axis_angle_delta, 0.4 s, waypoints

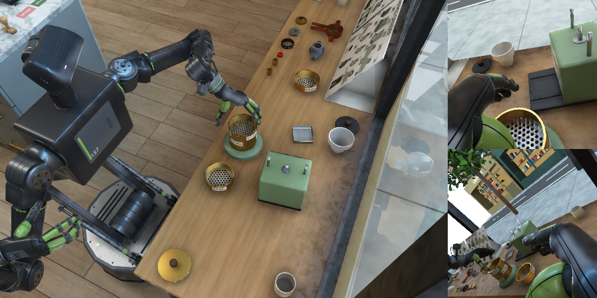R 227 -284 290, -6 99 -13, 100 7 7, 96, tips 15 -12 123, 21 106 124, 4 106 125, -13 107 122, -28 104 102. L 458 254 160, 22 -27 -94, -90 -44 -8, 96, tips 15 20 118, 21 -114 120, 4 -115 121, -13 -115 117, -28 -112 97. Base. Camera 798 -412 1085, -30 49 -82, 89 46 -5

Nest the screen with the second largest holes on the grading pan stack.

right position: 0.1 0.0 0.0; rotation: -0.45 0.89 0.01 0.5; thumb: 0.0 0.0 0.0; index: 0.0 0.0 0.0; ring: 0.0 0.0 0.0
left position: 0.0 -8.7 -2.1; rotation: 0.00 0.15 -0.99 6.6; thumb: 0.0 0.0 0.0; index: 0.0 -0.1 -0.1; middle: 0.0 0.0 0.0; ring: 0.0 0.1 0.0; little: 0.0 0.0 0.0
base: 0.0 -0.1 0.0
